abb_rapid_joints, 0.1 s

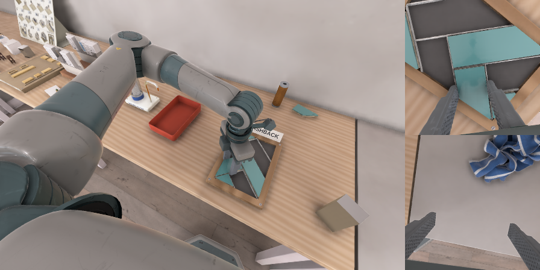R joints -3 110 8 104 111 -90 15, 446 -581 270, 0 0 -100, 0 -100 0, 128. L joints 85 26 -99 127 80 -84 53, 431 62 29, 0 0 -100, -76 -65 0, 50. Torso joints 704. Base. Head 24 52. Camera 123 28 572, 56 25 -79, 41 -91 0
T_ROB_R: MoveAbsJ [-2.6,110.5,7.6,103.6,111.0,-89.6,15.4], vmax, fine, tool0;
T_ROB_R: g_MoveTo 128.0;
T_ROB_L: MoveAbsJ [85.1,25.8,-98.9,127.4,79.5,-84.0,53.2], vmax, fine, tool0;
T_ROB_L: g_MoveTo 50.1;
Set_torso [703.7];
Set_base [0.0,0.0,0.0];
Set_head [24.0,52.0];

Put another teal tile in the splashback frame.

T_ROB_L: MoveAbsJ [85.0,25.8,-98.9,127.5,79.5,-84.0,53.3], vmax, fine, tool0;
T_ROB_L: g_MoveTo 60.1;
Set_base [-0.1,0.0,0.0];
